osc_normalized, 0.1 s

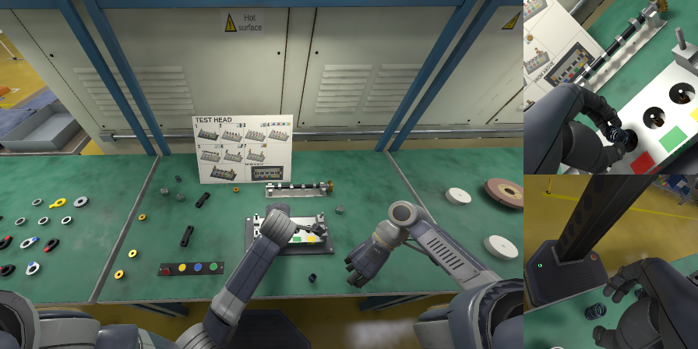R 263 -303 63, 0 0 -100, -65 76 0, 38, tips 15 20 124, 23 74 125, 6 73 125, -10 40 66, -21 39 60. L 419 -77 83, 0 0 -100, -99 16 0, 14, tips 15 -32 124, 24 -63 125, 6 -60 124, -10 -43 57, -22 -42 52. Base. Camera 110 -4 709, 66 -1 -75, -2 -100 0

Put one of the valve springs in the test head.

[0.000, 0.000, 0.000, 0.000, 0.000, 0.000, 0.20, 0.000, 0.000, 0.000, 0.000, 0.000, 0.000, 0.000, 0.000, 0.000, 0.000, 0.000, 0.000, 0.000, 0.000, 0.000, 0.000, -0.002, -0.020, 0.000, 0.000, 0.000, 1.00, 0.000, 0.000, 0.000, 0.000, 0.000, 0.000, 0.000, 0.000, 0.000, 0.000, 0.000, 0.000, 0.000, 0.000, 0.000, 0.000, 0.000, 0.000]
